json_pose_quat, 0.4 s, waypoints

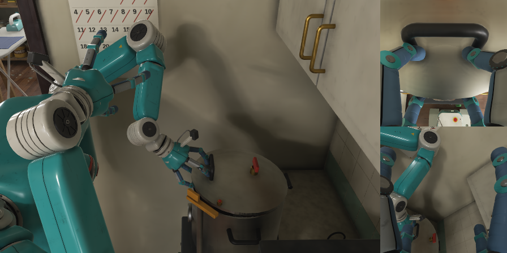R 274 -118 748, 18 98 -7, 98 -18 5, 126, tips 0 -73 123, 72 0 123, 0 72 123, -72 0 123. L 456 60 356, 72 2 -69, 50 -70 51, 60, tips 0 37 123, 37 0 123, 0 -36 123, -36 0 123. Camera 423 -700 1007, 0 84 -54, 100 -1 0
{"right": {"position": [0.274, -0.118, 0.748], "rotation": [0.424, -0.552, -0.480, -0.534], "gripper": 0.126, "thumb": [0.000, -0.073, 0.123], "index": [0.072, 0.000, 0.123], "middle": [0.000, 0.072, 0.123], "ring": [-0.072, 0.000, 0.123]}, "left": {"position": [0.456, 0.060, 0.356], "rotation": [0.145, 0.847, 0.357, 0.367], "gripper": 0.060, "thumb": [0.000, 0.037, 0.123], "index": [0.037, 0.000, 0.123], "middle": [0.000, -0.036, 0.123], "ring": [-0.036, 0.000, 0.123]}}

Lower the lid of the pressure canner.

{"left": {"position": [0.444, 0.060, 0.350], "rotation": [0.145, 0.848, 0.356, 0.365], "gripper": 0.059, "middle": [0.000, -0.035, 0.123], "ring": [-0.035, 0.000, 0.123]}}
